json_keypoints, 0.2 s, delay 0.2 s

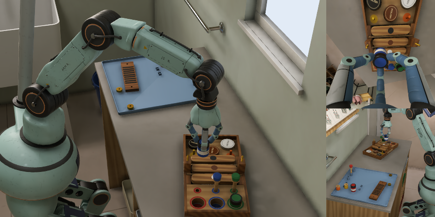R 408 -363 168, 0 0 -100, 63 -78 0, 32, tips 0 -24 146, 20 12 146, -22 12 146. Base. Camera -55 -1416 1189, 24 75 -61, 95 -30 0
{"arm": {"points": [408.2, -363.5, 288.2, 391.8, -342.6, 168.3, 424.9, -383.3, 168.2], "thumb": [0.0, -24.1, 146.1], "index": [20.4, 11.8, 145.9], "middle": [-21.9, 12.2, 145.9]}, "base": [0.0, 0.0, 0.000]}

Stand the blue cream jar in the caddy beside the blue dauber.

{"arm": {"points": [407.0, -463.4, 287.1, 394.9, -448.8, 167.1, 418.2, -478.9, 167.2], "thumb": [0.0, -14.4, 142.4], "index": [9.4, 4.8, 140.9], "middle": [-7.9, 6.2, 139.9]}}
